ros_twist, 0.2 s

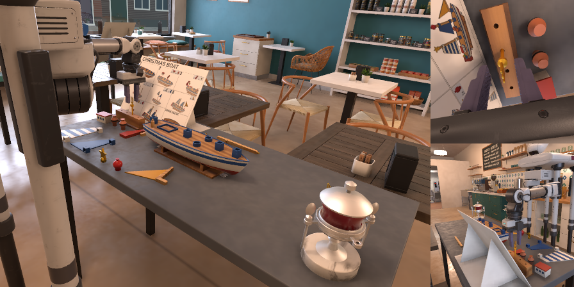R 738 400 117, 0 1 -100, -100 5 0, 32. Base. Camera -87 -639 502, 75 53 -40, 60 -79 8

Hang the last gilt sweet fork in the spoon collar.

twist: {linear: {x: 0.002, y: -0.002, z: -0.063}, angular: {x: 0.00, y: 0.00, z: 0.00}}
gripper: {position: 0.032}
cmd_vel: {linear: {x: 0.000, y: 0.000}, angular: {z: 0.00}}
